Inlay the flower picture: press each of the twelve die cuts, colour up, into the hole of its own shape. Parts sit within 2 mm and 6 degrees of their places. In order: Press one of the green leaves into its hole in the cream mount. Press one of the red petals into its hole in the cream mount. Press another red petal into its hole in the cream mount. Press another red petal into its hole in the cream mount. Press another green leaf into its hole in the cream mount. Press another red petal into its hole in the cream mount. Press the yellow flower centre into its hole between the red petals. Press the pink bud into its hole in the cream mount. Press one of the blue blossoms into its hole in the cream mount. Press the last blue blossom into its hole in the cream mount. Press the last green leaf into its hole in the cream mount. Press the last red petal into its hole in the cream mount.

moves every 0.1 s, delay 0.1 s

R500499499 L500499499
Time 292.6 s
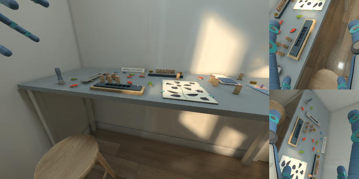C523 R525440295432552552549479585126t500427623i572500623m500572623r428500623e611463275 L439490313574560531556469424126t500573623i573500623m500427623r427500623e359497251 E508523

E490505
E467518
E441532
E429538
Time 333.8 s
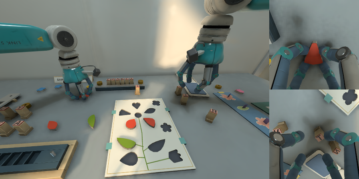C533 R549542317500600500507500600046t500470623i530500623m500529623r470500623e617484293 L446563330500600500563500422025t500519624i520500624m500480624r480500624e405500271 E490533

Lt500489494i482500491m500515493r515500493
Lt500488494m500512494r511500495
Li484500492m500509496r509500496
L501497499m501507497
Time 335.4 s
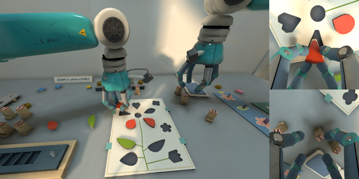C533 R549542317500600500507500600046t500470623i530500623m500529623r470500623e617484293 L490558308499600500558501418021t500520623i519500623m500485622r485500621e425504276 E490533

Li485504493m503504498r504504499
Li485504493m503504498r504504499
Lt501488494i485504493m503504498r504504498
L499502500500503500500i485504493m503504498r504504498
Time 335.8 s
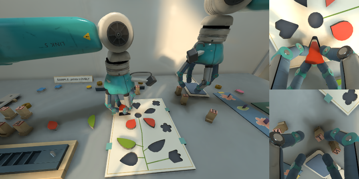C533 R549542317500600500507500600046t500470623i530500623m500529623r470500623e617484293 L490558308500600500558501418022t500520623i519500623m500484622r484500622e425504276 E490533

L499505500499505500500t501490496i487504494m503502499r502504499
L500506500i487504494m504502499r502504499
L501505499500502500500i487504494m504503499r503504499
L500504499t500489495i486504494m503503499r503503499
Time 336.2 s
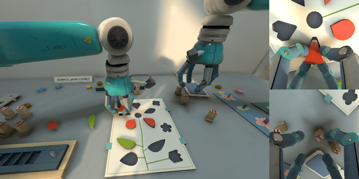C533 R549542317500600500507500600046t500470623i530500623m500529623r470500623e617484293 L490560308500600499554500416023t500519623i519500623m500483622r483500622e426504275 E490533

L500502499i486504494m503503499r504503499
Li486504493m504504498r505504498
L500500499i485504493m504506497r506504497
Lt501488494i484504492m504508497r508504496
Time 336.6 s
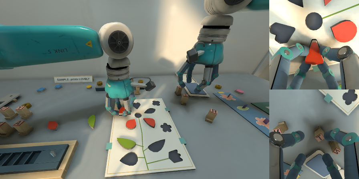C533 R549542317500600500507500600046t500470623i530500623m500529623r470500623e617484293 L490561308500600500553500415022t500519623i519500623m500483622r483500623e426505275 E490533

Li483504492m504508497r508504497
Lt500490496i487503494m503505498r505503498
Lt500497498i495501498m501501499r501501499
L500499500t500501500i501500500m500499500r499500500
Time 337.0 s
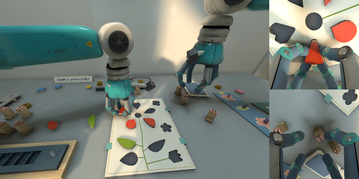C533 R549542317500600500507500600046t500470623i530500623m500529623r470500623e617484293 L490561308500600500553500415022t500519623i519500623m500483622r483500622e426505275 E490533

Lt500502500i502500500m500498500r498500500
Lt500503500i503500500m500496500r496500500
L500498499t500503500i504500500m500496500r496500500
L500497499t500503500
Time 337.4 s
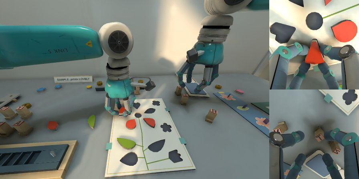C533 R549542317500600500507500600046t500470623i530500623m500529623r470500623e617484293 L490561308500600500553500415028t500522623i521500623m500481622r481500622e426505275 E490533

L500491499m500498500r498500500
L500486499m500498501r498500501e498498501
L500489499m500498501r498500501
L500496499
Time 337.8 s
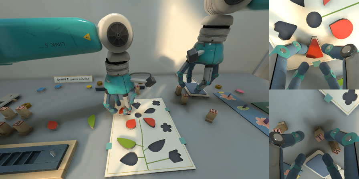C533 R549541317500600500507500600046t500470623i530500623m500529623r470500623e617484293 L490557308500600500553500415033t500525623i524500623m500478623r477500623e425503276 E490533

hold
Lm500499500r499500500
L501499499t500495500i496500500m500504500r504500500
L504498498t500488500i488500500m500512500r512500500
L508498497t500488500i488500500m500512500
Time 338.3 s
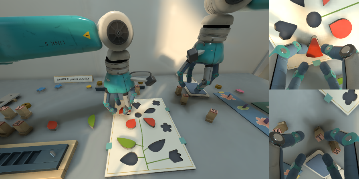C533 R549541317500600500507500600046t500470623i530500623m500529623r470500623e617484293 L491557308500600500553500415026t500520623i520500623m500480624r480500623e426503276 E490533

Lt500494499i494500499m500505499r505500499
L502498499t500495497i492500496m500508496r508500496
Lt500497500i496500500m500504500r504500500
L500499499t500498500i497500499m500503499r503500499
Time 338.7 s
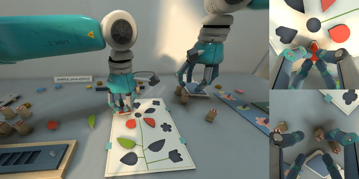C533 R549541317500600500507500600046t500470623i530500623m500529623r470500623e617484293 L492557307500600500553500415007t500511622i511500622m500490622r490500622e427503276 E490533

L500501499t500496498i493500497m500507497r506500497
L500504499t500499501i499500501m500500501r500500501
L500507499t500498499i498500499m500503499r502500499
L500509499t500495497i493500496m500508496r507500496
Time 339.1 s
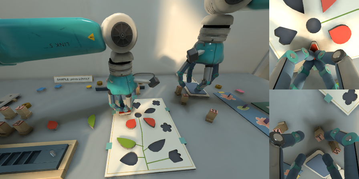C533 R549541317500600500507500600046t500470623i530500623m500529623r470500623e617484293 L492559307500600500553500415005t500509622i509500622m500491622r491500622e427504276 E490533

L500508500t500499500i499500500m500501500r501500500
L500508500t500497499i495500498m500505498r505500498
Lt500494497i490500495m500510495r510500495
Lt500493497i488500494m500511494r511500494
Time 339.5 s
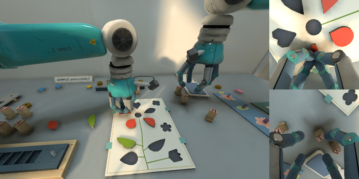C533 R549541317500600500507500600046t500470623i530500623m500529623r470500623e617484293 L493560307500600500553500415000t500507621i507500621m500494621r493500621e428505276 E490533

hold
L499507499t500494497i489500494
R498499500 L499504499i490500494
R490500498500501500500 L499491499t500501499i497500497m500503497r502500497
R481502496500502500500 L495475498t500514502i512500501m500488501r488500501
R472503493500504500500 L479465491500501500500t500518502i522500502m500478502r479500502
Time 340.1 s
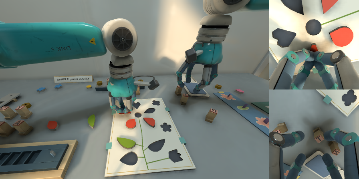C533 R546542316500600500508500600046t500470623i530500623m500529623r470500623e614485295 L492558307500600500553500415002t500508621i507500621m500493621r492500621e426502276 E490533

R465503491500505500500 L461466483500503500500t500519502i521500503m500479503r479500503e457492495
R462504491500505500500 L448479479500505500500r486500502e447499486
R463504491500504500500 L443491477500506500500t500506500m500493500
R464504491501504500500 L442497476500506500500i503500500m500497500
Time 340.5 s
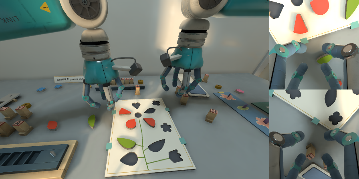C533 R531545313500600500515500599046t500470623i530500623m500529623r470500623e600490301 L474547300500600500549500413042t500528623i528500623m500472623r472500623e405501271 E490533

R463504491501505500500 L442498476500506500500
R462505491500505500500 L441499476500506500500
R463505491500505501500 L441499476500506500500
R464504491500504501500e465511503 L442499476500506501500
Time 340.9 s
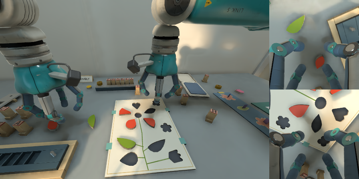C533 R515547309501600500522500598046t500470623i530500623m500529623r470500623e585494304 L449547289501600500540500409045t500530623i530500623m500471623r471500623e380497255 E490533

R464504491500504500500 L442499476500506501500
R463504491500505500500 L442499476499506500500
R463504491500505500500 L440498477500506500500
R464504491501504501500 L441499476500505500500
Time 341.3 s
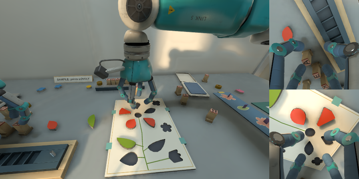C533 R499549306501600500529500596046t500470623i530500623m500530623r470500623e568497304 L423547279501600500532500405046t500530623i530500623m500471623r471500623e363487233 E490533

R464504491501504501500 L442499476500506501500
R463505491500505500500 L441498477500506501500
R463505491500505500500 L441500477500506500500
R464506491500504500500 L441505477500506500500
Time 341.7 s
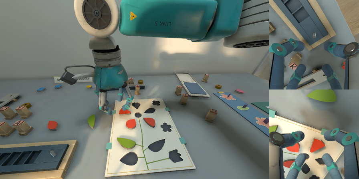C533 R485552303501600500535500594046t500470623i530500623m500530623r470500623e556497303 L401547270500600500524500403046t500530623i530500623m500471623r471500623e357476215 E490533

R466507491500504501500 L446511478500506501500
R473508493500504501500e474506488 L463518485500505501500
R482508496 L482523492500504500500
R491505498500501500500 L494515498
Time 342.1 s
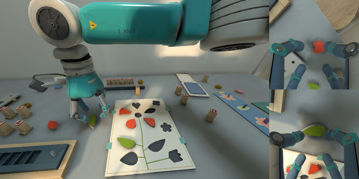C533 R469556299500600500541500591046t500470623i530500623m500529623r470500623e540499297 L378553261500600500516500401046t500530623i530500623m500471623r471500623e356465201 E490533

L499504499
hold
hold
L500507499t500496500i495500500m500504500r504500500
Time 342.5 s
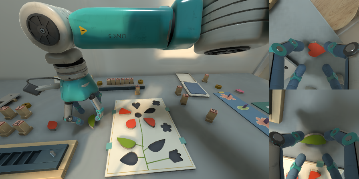C533 R468557299500600500542500591046t500470623i530500623m500529623r470500623e539499297 L377556261500600500515500401046t500530623i530500623m500471623r471500623e356466201 E490533

L501514499t500495500m500505500r505500500
L501515499t500495500i494500500m500505500r505500500
L500511500t500495500i494500500m500505500r505500500
L500506500t500495500i494500500m500505500r505500500
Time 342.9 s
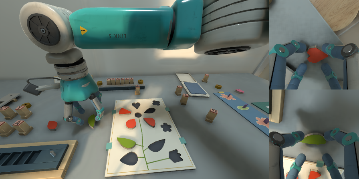C533 R468557299500600500542500591046t500470623i530500623m500529623r470500623e540499296 L377562260500600500515500401036t500525623i525500623m500475623r475500623e356471202 E490533

Lt500495500i494500500m500505500r505500500
Lt500495500i494500500m500505500r506500500
Lt500495500i494500500m500506500r503500500
L500499499t500498499i495500498m500504498r504500498
